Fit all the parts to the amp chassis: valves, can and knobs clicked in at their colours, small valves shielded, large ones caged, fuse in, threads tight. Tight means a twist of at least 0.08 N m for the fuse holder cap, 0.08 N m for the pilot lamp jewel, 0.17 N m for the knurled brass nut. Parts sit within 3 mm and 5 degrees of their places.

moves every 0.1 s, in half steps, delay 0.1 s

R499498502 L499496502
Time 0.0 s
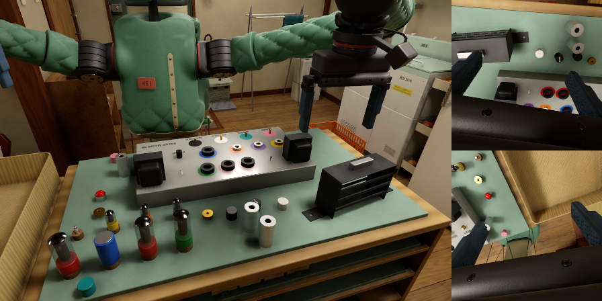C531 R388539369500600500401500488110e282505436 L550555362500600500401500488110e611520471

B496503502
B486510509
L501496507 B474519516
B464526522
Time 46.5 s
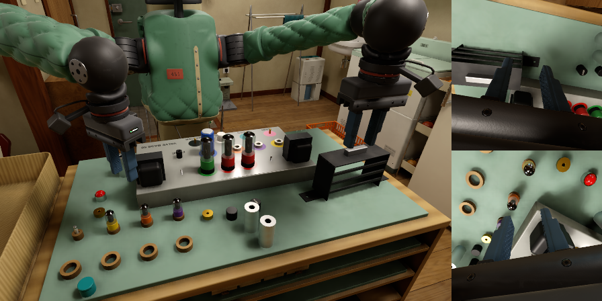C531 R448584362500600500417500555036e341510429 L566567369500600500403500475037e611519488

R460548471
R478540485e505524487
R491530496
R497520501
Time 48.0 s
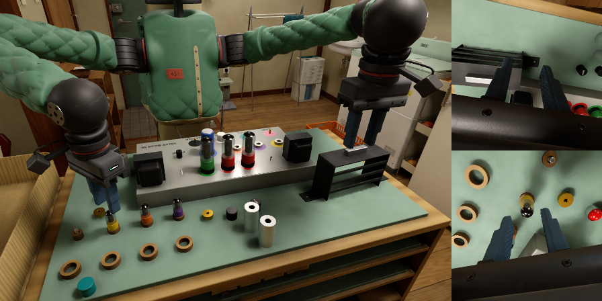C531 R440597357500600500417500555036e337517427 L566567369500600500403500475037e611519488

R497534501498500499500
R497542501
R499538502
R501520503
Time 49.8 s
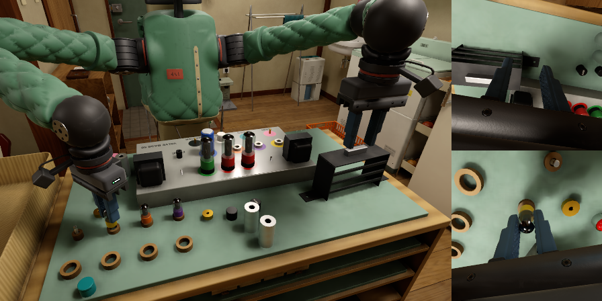C531 R440603357500600500417500555019e337520426 L566567368500600500403500475037e611519488

R513416512e522470500
R522402520e528462500
R536402528e532462500
R548410536
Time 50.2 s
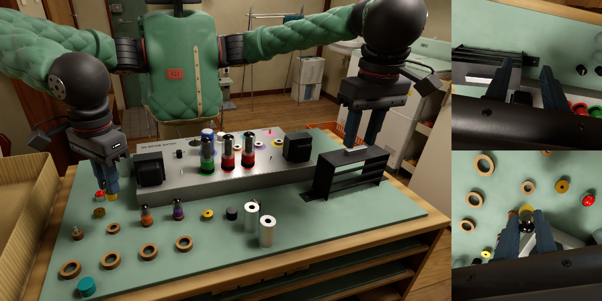C531 R444585359500600499417501555019e337513429 L566567369500600500403500475037e611519488

R559424545
R568434551
R574448558e558470489
R579458562e563470489
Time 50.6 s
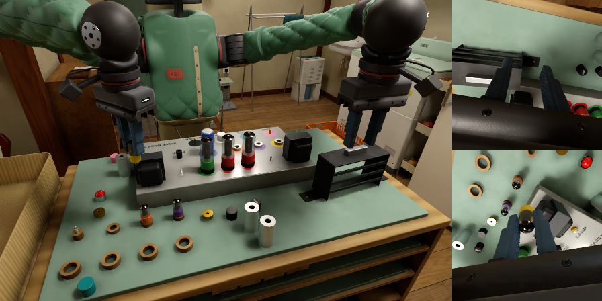C531 R457569369500600499417501555019e344504430 L566567369500600500403500475037e611519488

R584466564e568474486
R582476563e569482485
R584482564e571484485
R584488564e573488484
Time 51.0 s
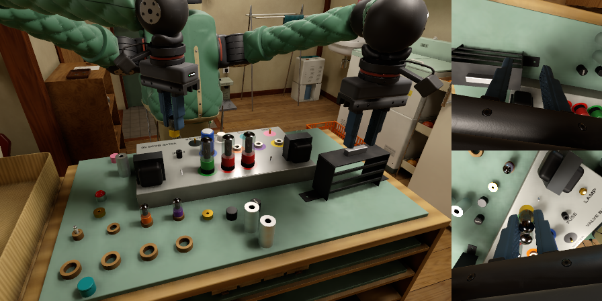C531 R476563383500600499417500555019e356496429 L566567369500600500403500475037e611519488

R583492566e575490485
R583496566e577492486
R584500564e581494487
R582502563e582496488
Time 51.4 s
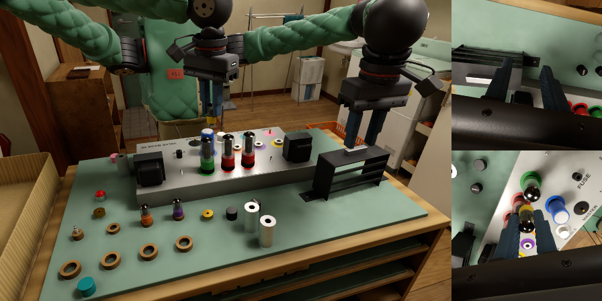C531 R492562395500600499417500555019e370491428 L566567369500600500403500475037e611519488

R583504566e586496489
R583508566e585500491
R582514563e587504492
R582518563e591508493
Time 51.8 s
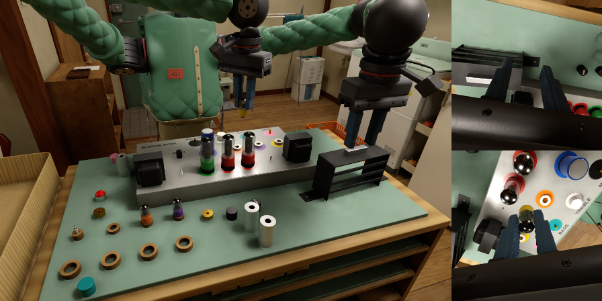C531 R514564411500600499417500555019e387488428 L566567369500600500403500475037e611519488

R580522563e588510495
R579532562e591516493
R569544554e585524493
R562558551
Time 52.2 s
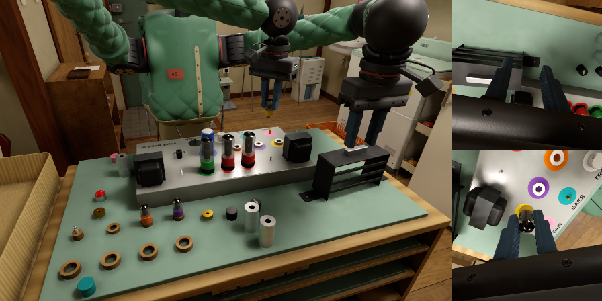C531 R532571424500600499417500555019e406487428 L566567369500600500403500475037e611519488

R540558533
R520552519
R506544511
R500530504
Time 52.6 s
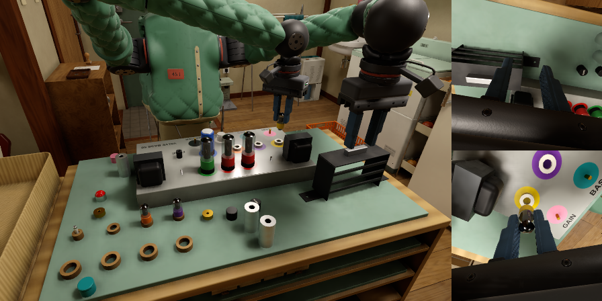C531 R540584430500600500417500555019e418492427 L566567369500600500403500475037e611519488

R497512501
hold
R497498501
hold
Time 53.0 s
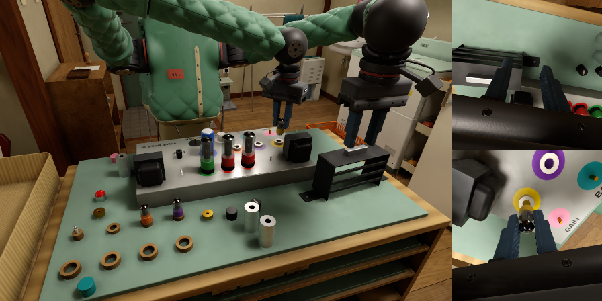C531 R540587430500600499417500555019e419494426 L566567369500600500403500475037e611519488

hold
R497496501
R496496500
hold
R496496500
hold
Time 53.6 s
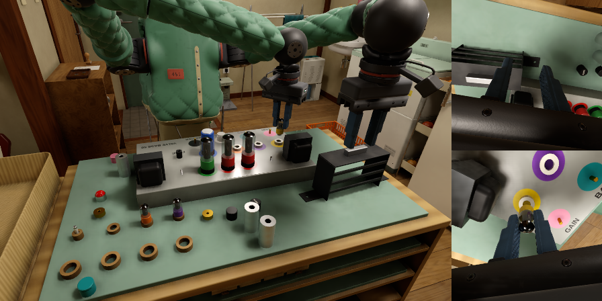C531 R540587430500600499417500555019e419494426 L566567369500600500403500475037e611519488

hold
hold
R499502502498500499500
R499506504
R499510504e513512494
